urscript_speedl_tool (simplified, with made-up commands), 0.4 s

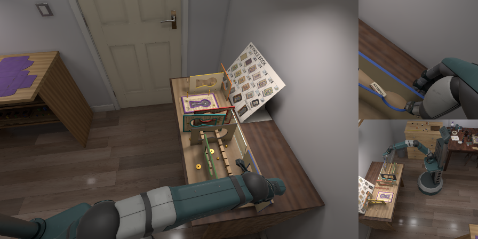R 296 664 209, 2 99 14, 99 -3 10, 13, tips 15 33 124, 24 61 126, 6 61 125. Base. Camera 811, -1 77 63, 100 2 0

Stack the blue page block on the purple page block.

speedl(in_tool([0.105, -0.004, 0.016, 0.01, 0.11, 0.00]), a=5)
rq_move(221)
set_thumb([0.000, 0.000, 0.000])
set_index([0.000, 0.000, 0.000])
set_middle([0.000, 0.000, 0.000])
set_base([0.000, 0.000, 0.000])
